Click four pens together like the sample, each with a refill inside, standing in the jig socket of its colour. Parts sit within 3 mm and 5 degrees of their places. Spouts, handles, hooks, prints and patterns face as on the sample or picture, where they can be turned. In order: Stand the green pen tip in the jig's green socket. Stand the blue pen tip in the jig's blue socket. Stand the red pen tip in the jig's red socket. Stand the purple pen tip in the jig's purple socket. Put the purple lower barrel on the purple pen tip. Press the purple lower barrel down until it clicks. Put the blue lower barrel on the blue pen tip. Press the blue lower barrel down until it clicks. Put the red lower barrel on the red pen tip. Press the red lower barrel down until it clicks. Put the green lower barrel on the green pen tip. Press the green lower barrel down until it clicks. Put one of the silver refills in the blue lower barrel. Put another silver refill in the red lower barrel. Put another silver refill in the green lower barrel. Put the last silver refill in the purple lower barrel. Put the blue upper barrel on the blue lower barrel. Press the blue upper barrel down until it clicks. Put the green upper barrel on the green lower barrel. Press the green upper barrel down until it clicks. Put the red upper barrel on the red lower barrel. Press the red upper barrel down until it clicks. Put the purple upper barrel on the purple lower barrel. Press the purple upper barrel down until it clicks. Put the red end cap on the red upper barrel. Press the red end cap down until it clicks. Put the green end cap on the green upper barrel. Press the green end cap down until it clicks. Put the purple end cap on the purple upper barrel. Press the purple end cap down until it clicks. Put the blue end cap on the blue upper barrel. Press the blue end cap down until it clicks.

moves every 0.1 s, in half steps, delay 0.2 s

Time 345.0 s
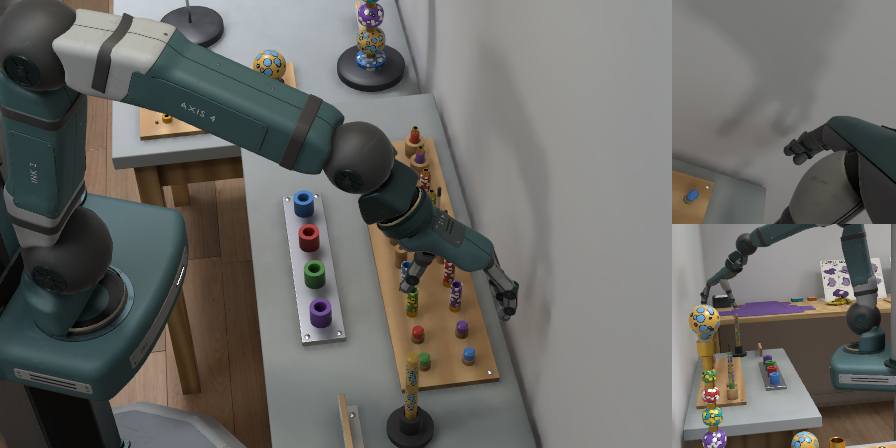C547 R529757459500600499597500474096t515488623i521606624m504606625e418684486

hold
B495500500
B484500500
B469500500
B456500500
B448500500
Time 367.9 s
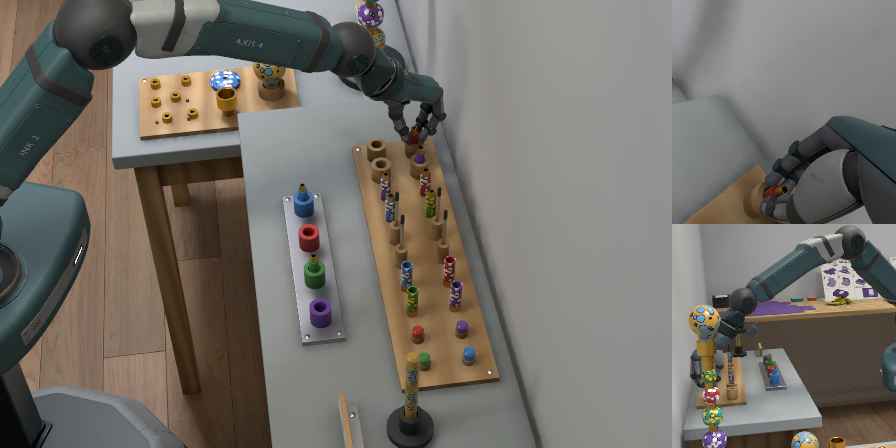C547 R522793570500600500592500540008t515535625i524556626m507558626e422707522

Rt501512496i499497498m499494497
Rt501511497m499494498
R500484500
R500456500t500508498
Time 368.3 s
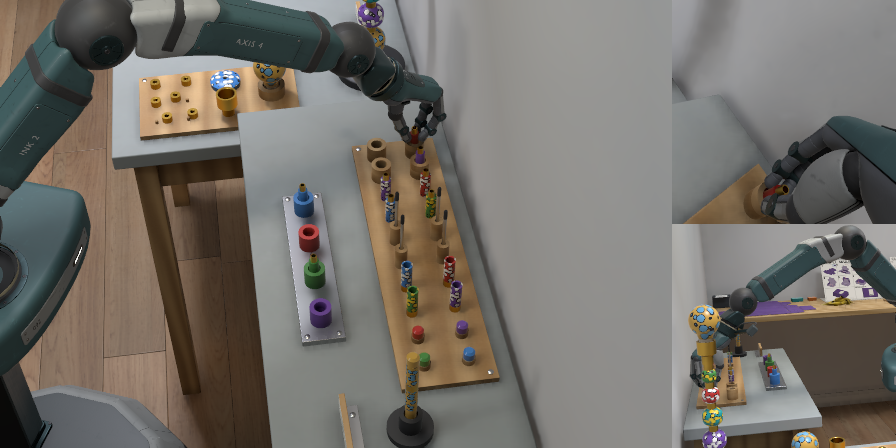C547 R522793570500600500592500540005t516536624i524556625m506557626e422707522

R493442489
R481446474500502500500
R465460458500506500500
R451470440500506500500
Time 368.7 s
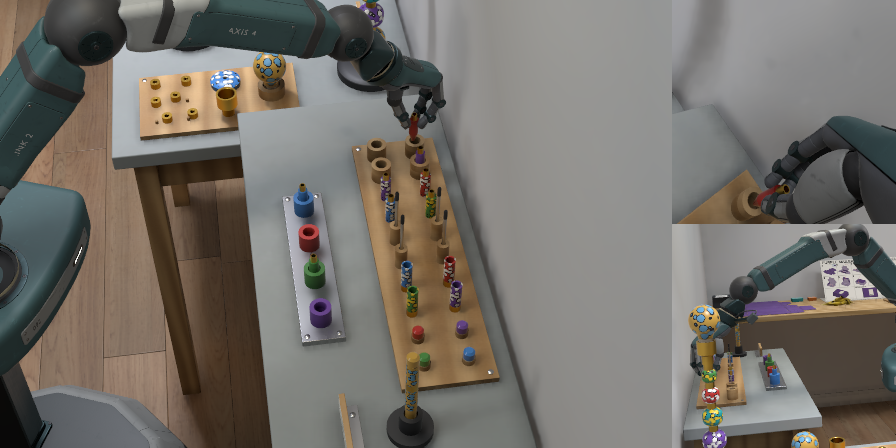C547 R520783568500600500592500540005t516536625i524556625m506557626e418703520

R442478429500508500500
R440484427500510500500t500510497i499496499m500494497
R440490427500510502500t500511496m500493496
R440494425498510502500t500512496i499495498
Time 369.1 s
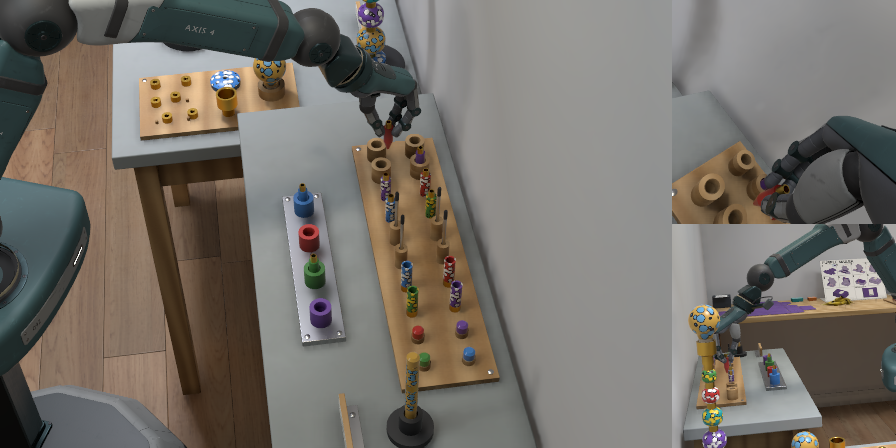C547 R508778553501600501594499534005t516536625i524556625m506557626e405693512

R440498423498510502500m500493497
R440502423500512502500
R440508423500512502500
R442512425498512500500
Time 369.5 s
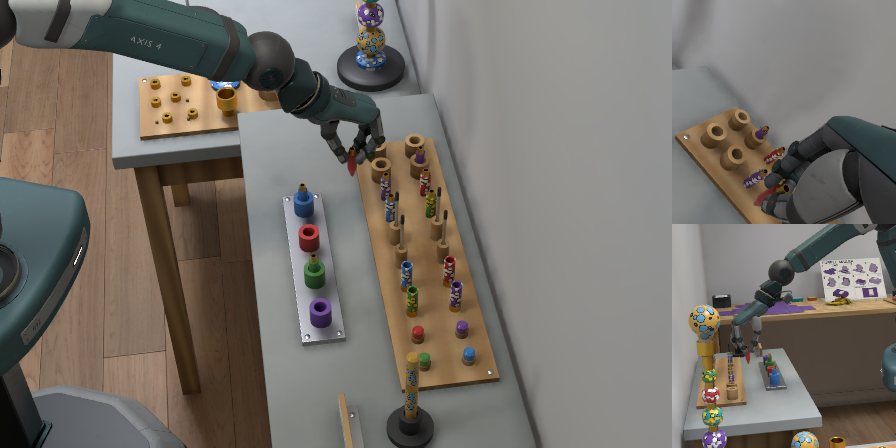C547 R495777537500600500597499526005t516537624i524555625m507557626e391687505

R449520436500512500500
R463530452500510502500
R479530469t499510497i499496499
R492520485t499508497i499497499m499494497
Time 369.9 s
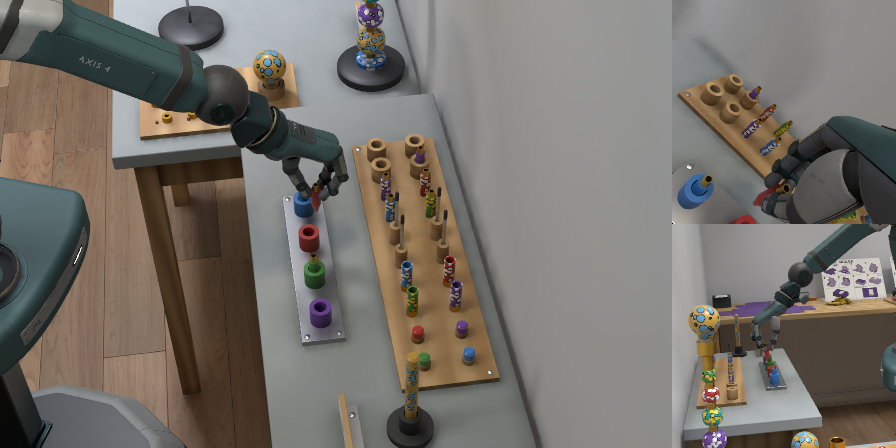C547 R484782524501600501598499518005t516537624i524555625m507557626e381684501

R499510494
R500506498
R502504498500500500500t500508498
hold
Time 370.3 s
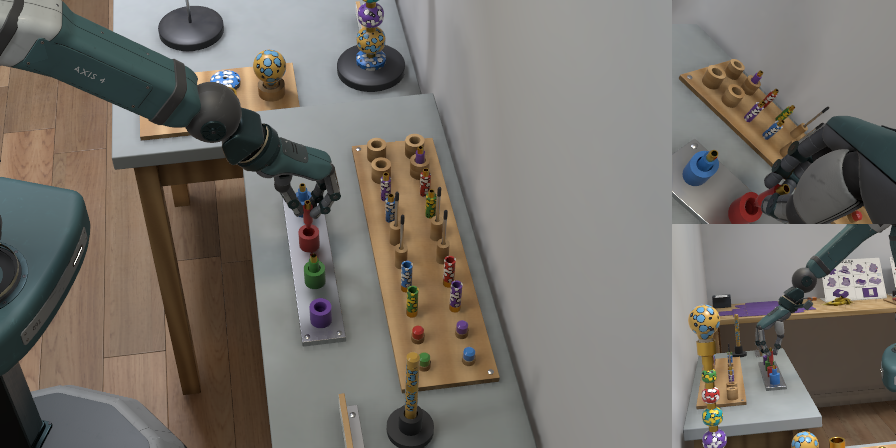C547 R482785522500600500599500517005t515536624i524555625m506557626e382685501

R500500500
hold
hold
R500502500
R500506498
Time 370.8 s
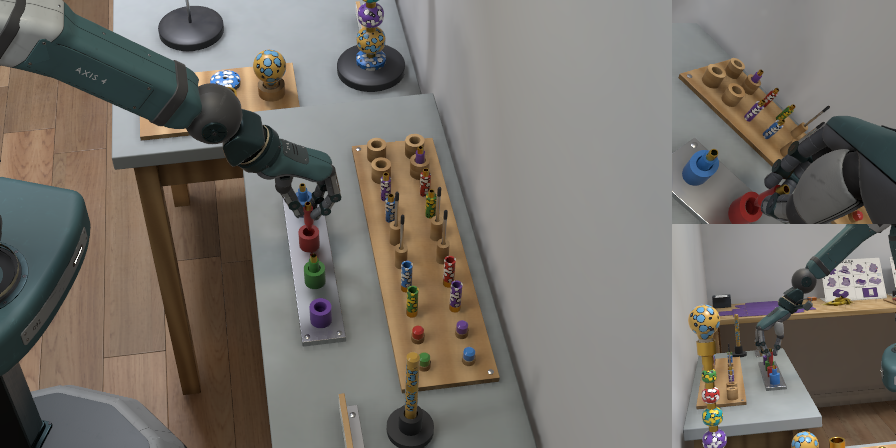C547 R483785522500600500599500517005t515536625i524555625m506557625e382685501

R500518498
R500528500
R500528500
R500524502
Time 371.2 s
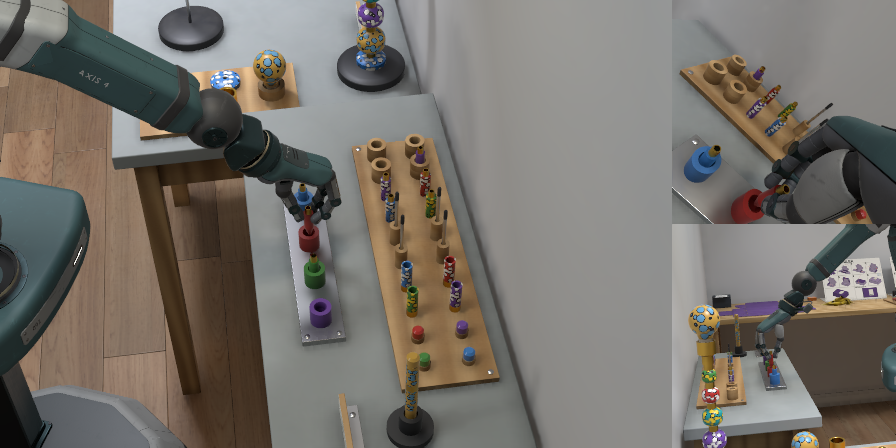C547 R483789522500600500599500517005t515536625i524555625m506557625e384685501

R498520502
R498514500
R500508500
hold
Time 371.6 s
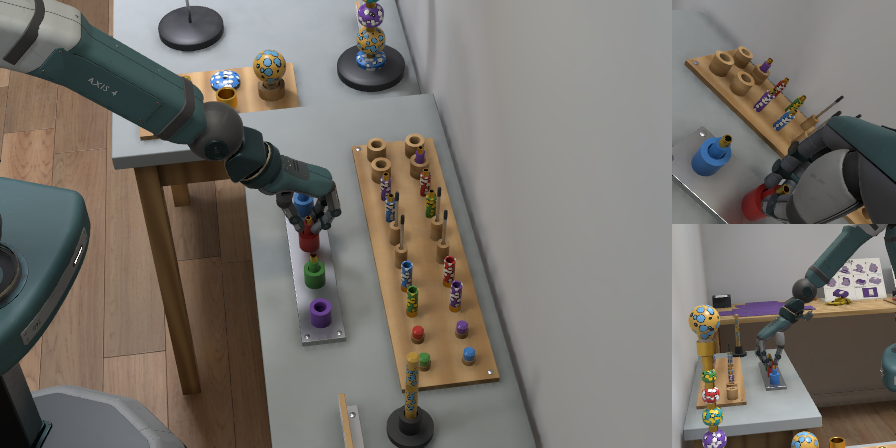C547 R482793522500600500599500517005t515536625i524555625m506557625e387686502

hold
hold
Rt500505499i499499500m500497499
Rt500501500i500499500m500499500
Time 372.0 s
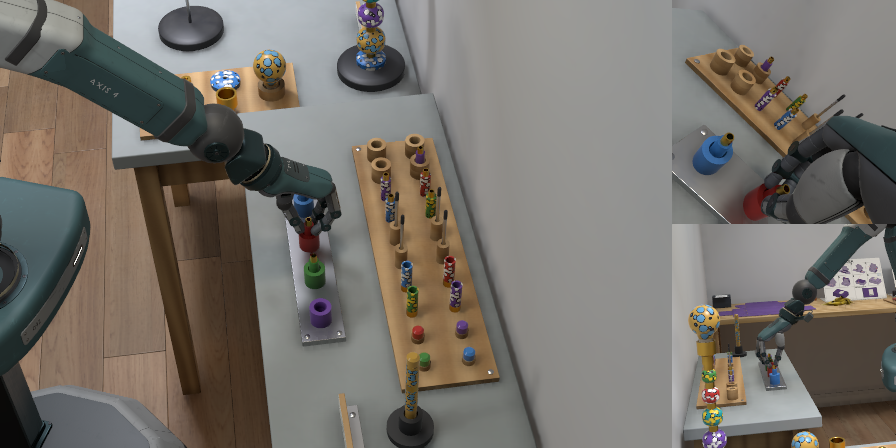C547 R482794522500600500599500517005t515536625i524555625m506557625e387686502

Rt500498500i500502500m500502500
Rt500496500i500504500m500504500
Ri500505500m500504500
Ri500503500m500503500
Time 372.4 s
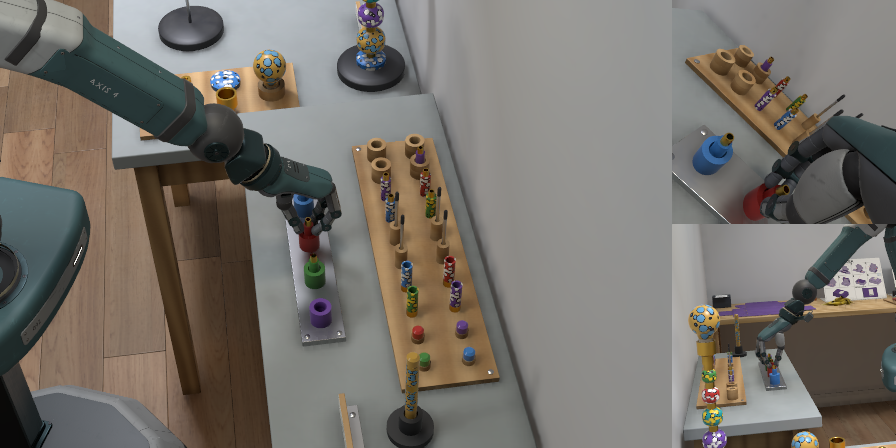C547 R482794522500600500599500517010t515534625i524557625m506559626e387686502

Ri500502500
hold
R500486500t500497500i500504500m500503500
R500460500i500504500
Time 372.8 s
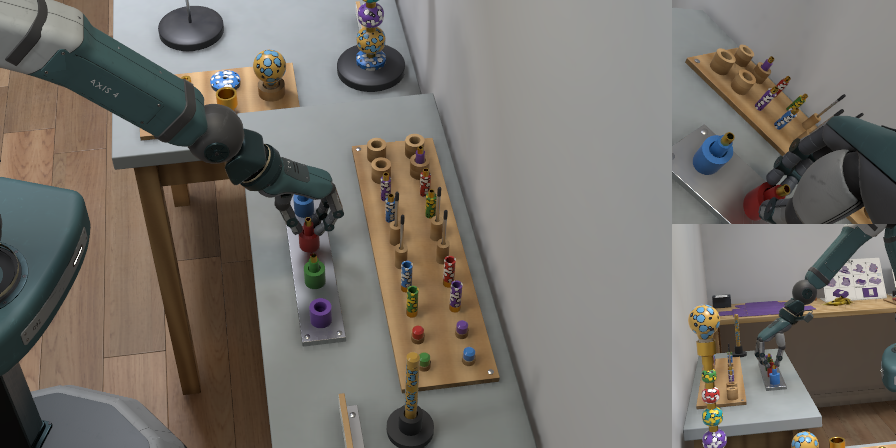C547 R482794522500600500599500517015t515532625i524561625m506562626e387686502

R509446507500498500500
R524450521500496500500
R544462539500494500500
R562472555500490500500
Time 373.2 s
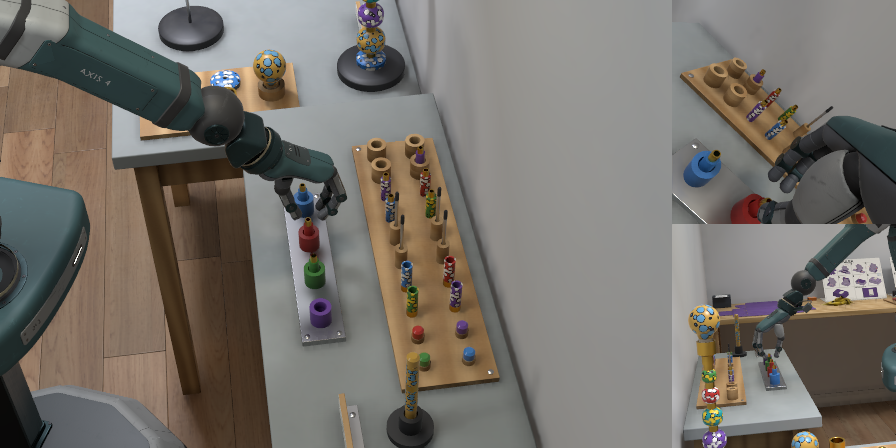C547 R485784524500600500598500519021t515529625i524564625m506564626e384685502

R571482565500490500500
R573492567500490500500
R573498567500490500500
R575502569500492498500
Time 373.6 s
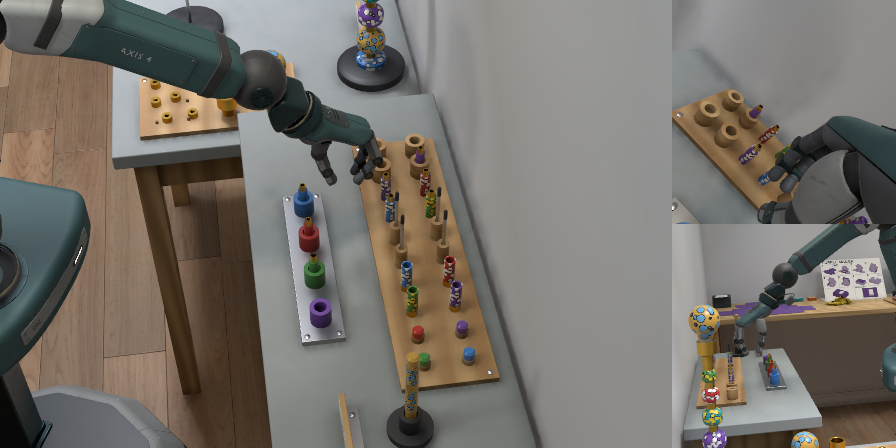C547 R500780537500600500597500526021t515529625i524565625m506565626e396688506

R573508569502492498500
R571514566500494498500
R564524560500494498500
R551536548500496498500
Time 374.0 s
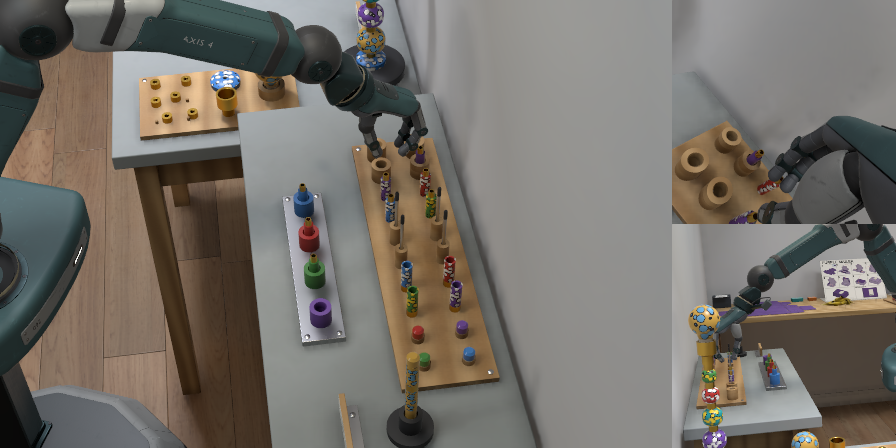C547 R516781552499600500595501532021t515529625i524565625m506565626e412697513

R533544530
R513550514
R502540502500500498500
R500520500
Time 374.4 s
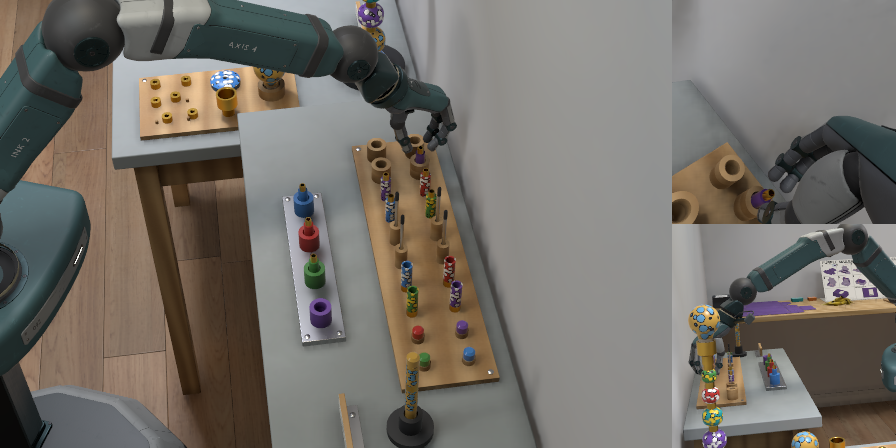C547 R524791559500600500594500534021t515529625i524565625m506565626e421704518

R500508500
hold
hold
hold
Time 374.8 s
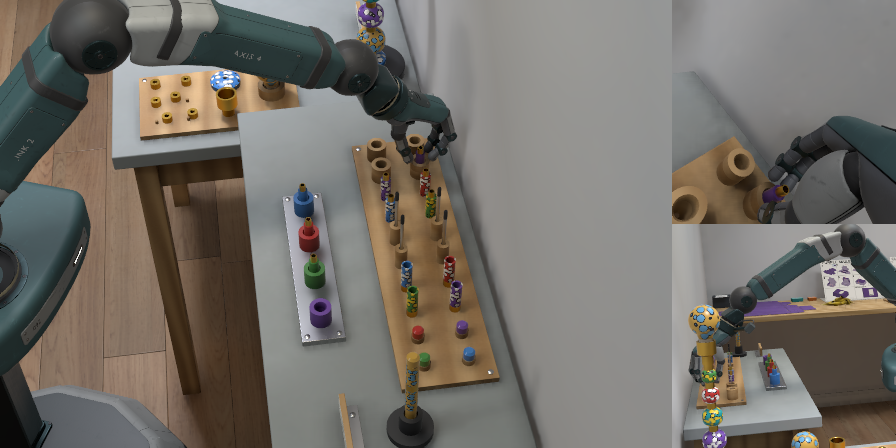C547 R524793559500600500594500534021t515529625i524565625m506565626e422705518

Rt500507500i500495500m500494500
hold
Rt500507500i500495500m500494500
Rt500507500i500495500m500494500
Rt500506499i500495500m500497499
Rt500501499i500494500m500500499
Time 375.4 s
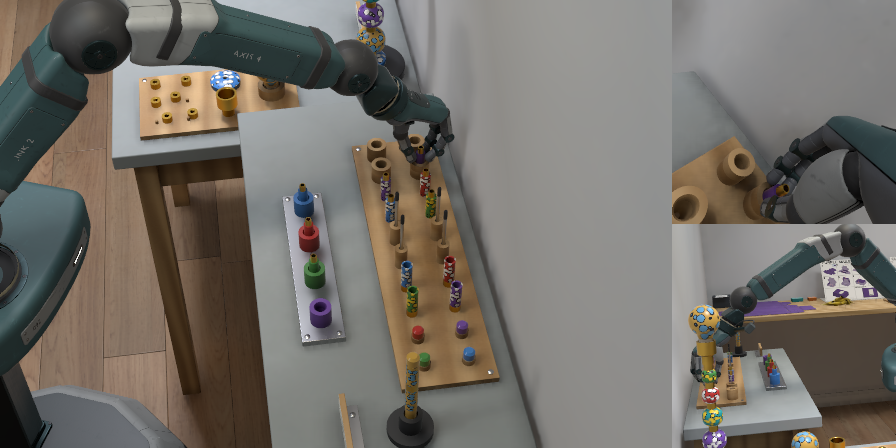C547 R524793559500600500594500534009t515535625i524559625m506559626e422705518

Rt500506498i499498499m500497498
Rt501511497i499498499m500494498
Rt501512497m500493498
Ri499497499
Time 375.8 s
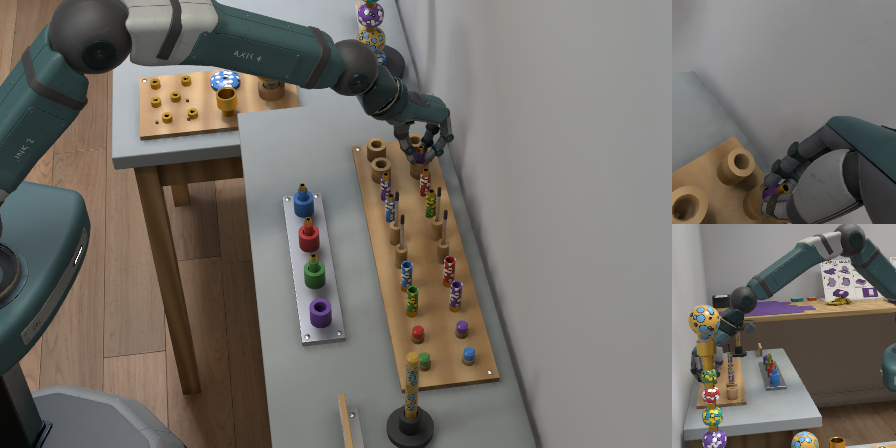C547 R524793559500600500594500534006t515536625i524556626m506558625e422705518

R500484500i499496498
R500456500
R493436487500502500500
R482430466500504500500
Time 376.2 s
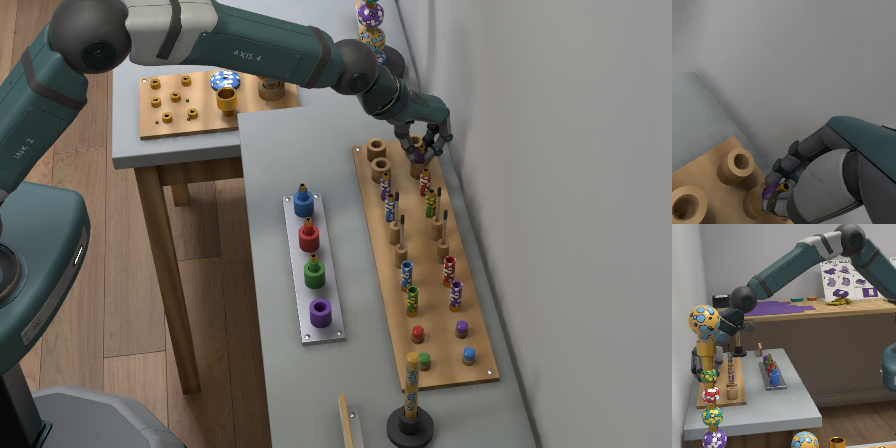C547 R524791559500600500594500534005t515537625i524557625m506558626e421704518

R471438440500508500500
R461454421500512500500
R456470410500514500500
R452482406500514502500t500512496m500493497
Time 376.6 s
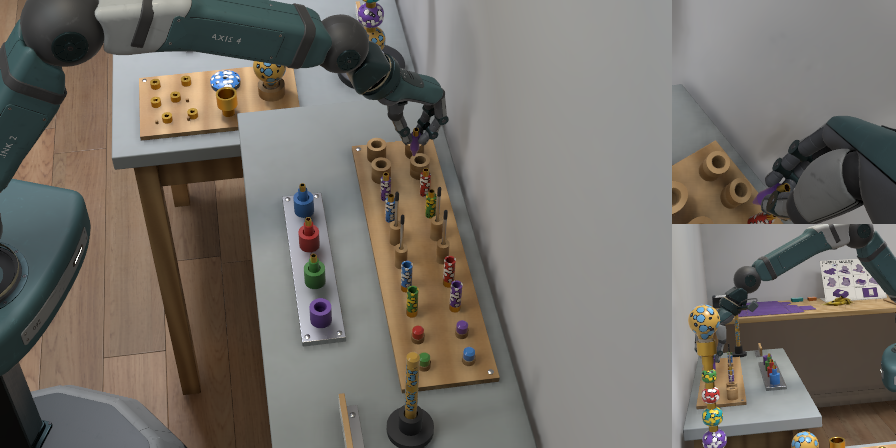C547 R519777550501600500595499530005t515537625i524557625m506558626e411696511

R453488404500514502500i499495498m500492496
R453492402500516502500t500513495
R453498402500518502500m499492496
R453502400500518502500
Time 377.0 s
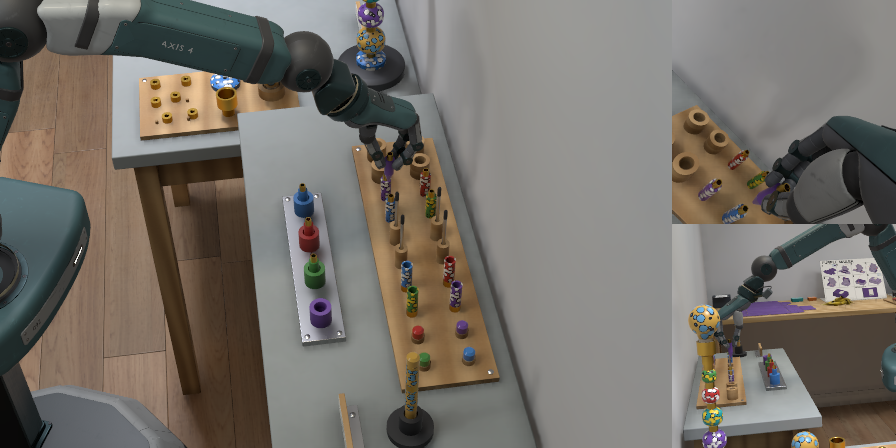C547 R509773530501600500598499519005t515537625i524557625m507558626e398689504

R453506400498518500500
R453510400498520500500
R455518402500520502500
R455526402500522502500
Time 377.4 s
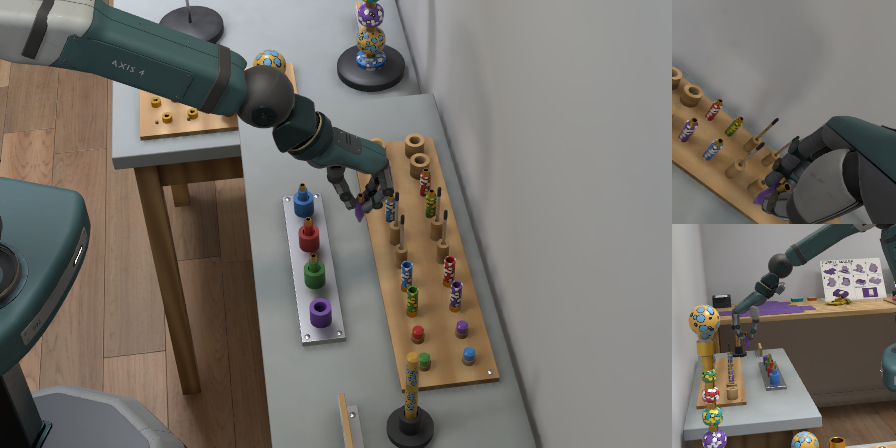C547 R498774509501600500600499505005t516538624i524557625m506557626e387686499

R461534415500518500500
R471540438498514500500
R484538462
R494526481
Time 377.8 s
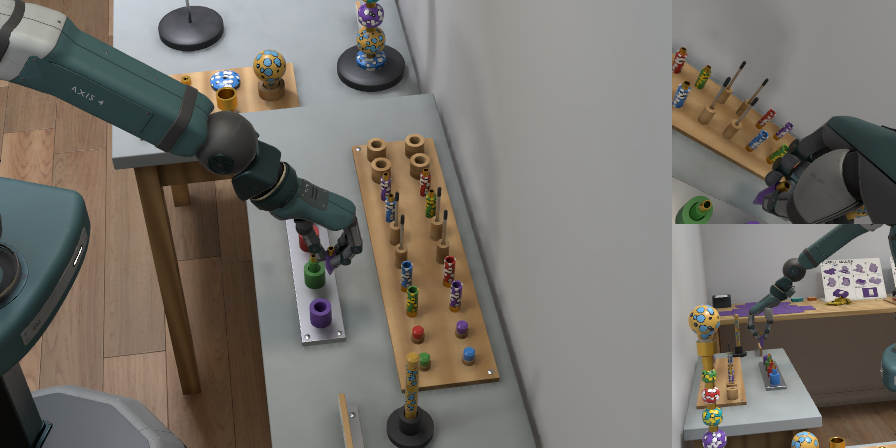C547 R489780491501600500599499490004t515538624i524558625m506557625e383685497

R499512492
R498506496
hold
hold
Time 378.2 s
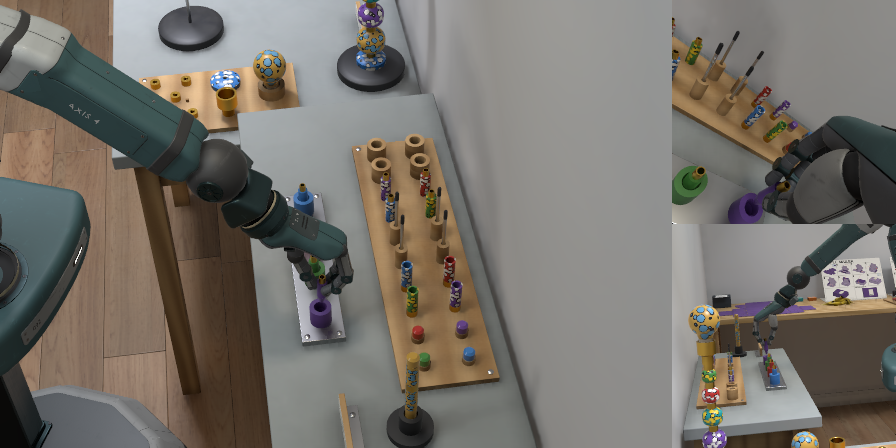C547 R488785488500600500599500488004t515538624i524558625m506557625e385685497

hold
R500502498500502500500
R498508498
R498518498
R500526500
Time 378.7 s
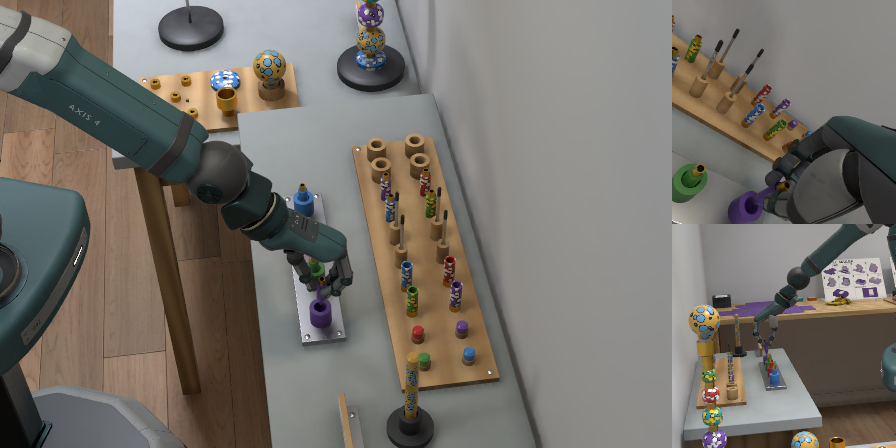C547 R487786487500600500599500487004t515538624i524558625m506557625e385685497

R500528502
R498526502500500500500
R496520502
R498514502
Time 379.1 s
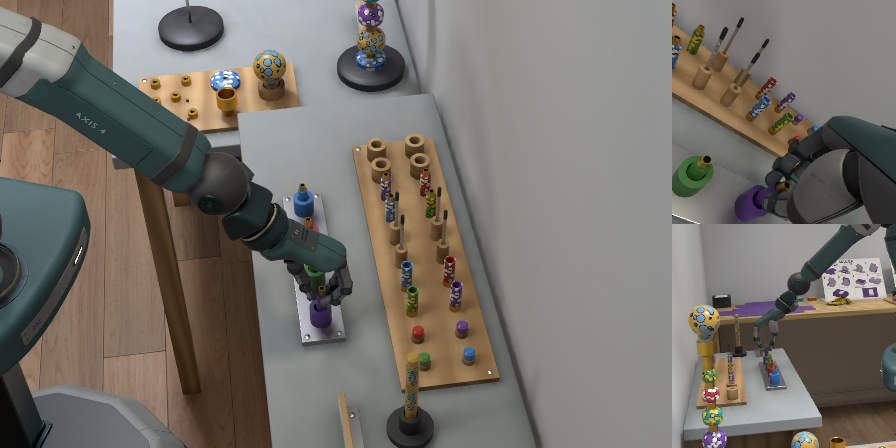C547 R487791487500600500599500487004t515538624i524558625m506557625e388686496

R498508502
hold
R500500500
hold
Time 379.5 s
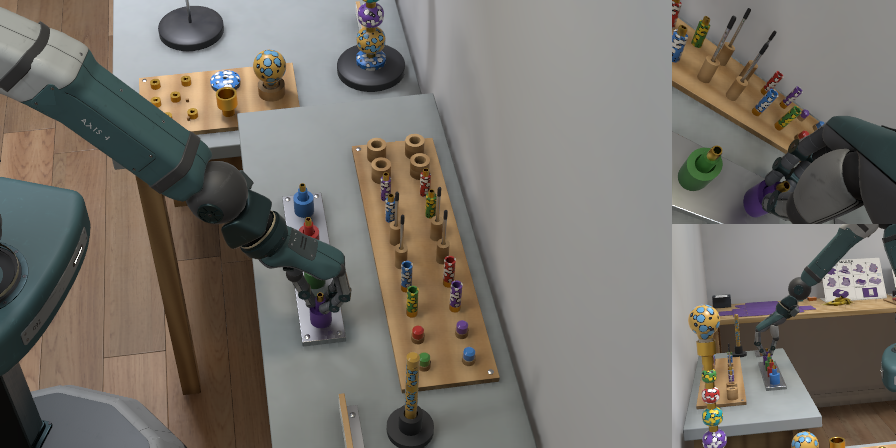C547 R487794487500600500599500487004t515538624i524558625m506557625e389686496

Rt499508497m500495498
Rt500503499i499498499m500498499
Rt500499500i500501500m500501500
Rt500497500i500504500m500504500
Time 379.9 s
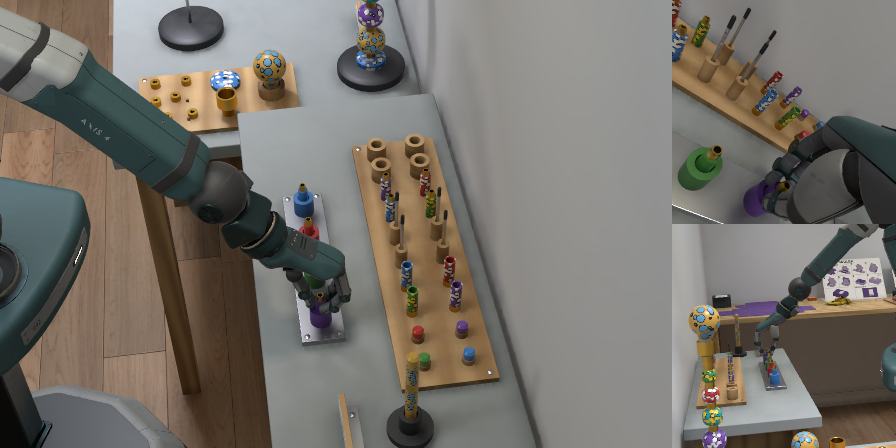C547 R487794487500600500599500487004t515538624i524558625m506557625e389686496

Rt500496500i500505500m500504500
hold
Rt500497500i500501500
Ri500499500
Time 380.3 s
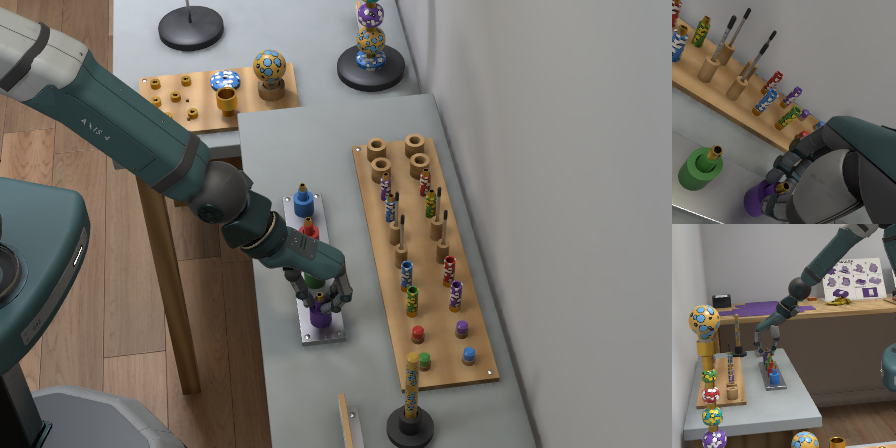C547 R487794487500600500599500487012t515534624i524562625m506561625e389686496

R500496500t500496500i500502500m500504500
R500474500t500496500
R502450502
R506448519500496500500m501501500
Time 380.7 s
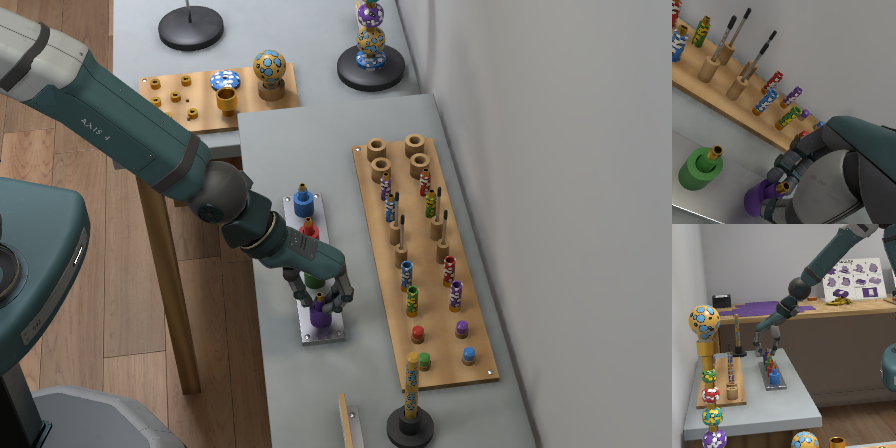C547 R487793487500600500599500487017t515531624i524563625m506563625e388686496

R516458540500490500500
R527470563500484500500i499500500
R533478580500480500500
R534488588500480502500
